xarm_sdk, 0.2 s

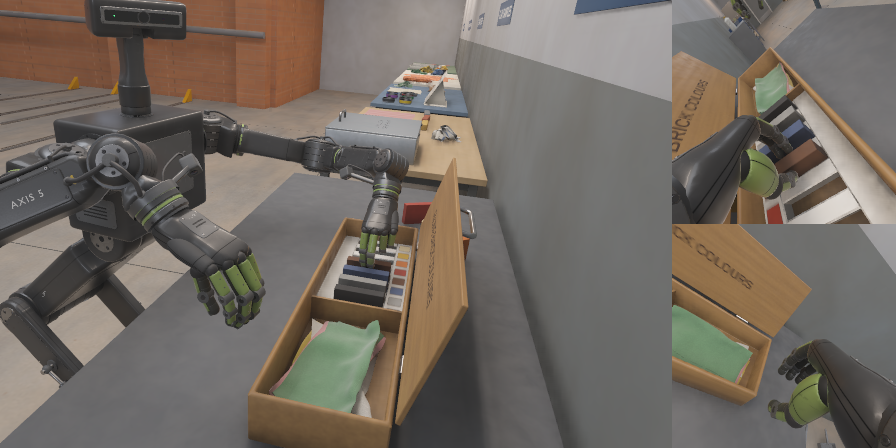R 484 -386 1009, 16 0 -99, 99 0 16, 37, tips 15 21 124, 21 73 126, 4 73 125, -13 73 122, -28 75 110. L 558 81 879, 2 -6 -100, -10 99 -6, 24, tips 15 -28 125, 23 -66 126, 6 -68 125, -10 -43 56, -22 -42 51. Base. Camera 759 -831 1357, -27 88 -39, 94 33 7
right.set_servo_cartesian([484.2, -385.6, 1009.3, 170.6, 0.0, 89.7])
right.set_gripper_position(328)
right.move_thumb(14.7, 20.8, 124.5)
right.move_index(20.9, 73.0, 125.7)
right.move_middle(4.4, 72.7, 125.2)
right.move_ring(-12.5, 73.3, 121.5)
right.move_little(-27.8, 75.3, 109.5)
left.set_servo_cartesian([558.1, 80.9, 879.5, -176.7, 0.9, -174.4])
left.set_gripper_position(210)
left.move_thumb(14.7, -28.3, 124.5)
left.move_index(23.3, -66.4, 125.5)
left.move_middle(6.0, -67.7, 125.2)
left.move_ring(-9.8, -43.1, 55.5)
left.move_little(-22.1, -42.0, 50.7)
base.move(0.0, 0.0, 0.0)

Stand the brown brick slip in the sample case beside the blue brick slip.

right.set_servo_cartesian([484.2, -385.5, 1009.4, 170.6, 0.1, 89.7])
right.set_gripper_position(327)
right.move_thumb(14.9, 20.9, 124.5)
right.move_index(20.8, 73.1, 125.6)
right.move_middle(4.4, 72.7, 125.1)
right.move_little(-27.0, 74.8, 109.5)
left.set_servo_cartesian([557.6, 81.6, 896.4, -176.7, 0.9, -174.4])
left.set_gripper_position(251)
left.move_thumb(14.8, -25.5, 124.5)
left.move_index(22.9, -68.2, 125.5)
left.move_middle(6.0, -68.7, 125.2)
left.move_ring(-9.8, -41.1, 59.5)
left.move_little(-22.1, -40.0, 54.7)
base.move(0.1, -0.1, 0.0)
